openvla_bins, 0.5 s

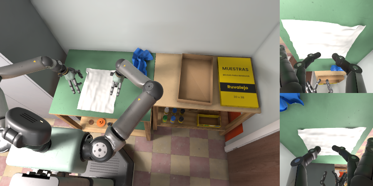R -170 -83 1368, -27 30 92, -9 94 -33, 30, tips 0 -25 145, 23 102 129, 0 23 147, -23 102 129. L -437 -96 1400, 41 34 85, 9 -94 33, 30, tips 0 25 145, 23 -103 129, 0 -23 147, -23 -102 129. Base. Camera 2150, -6 -43 -90

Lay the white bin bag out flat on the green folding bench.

129 128 129 127 128 128 61 128 128 128 128 128 128 128 128 128 128 128 128 129 127 129 127 128 128 60 128 128 128 128 128 128 128 128 128 128 128 128 129 128 128
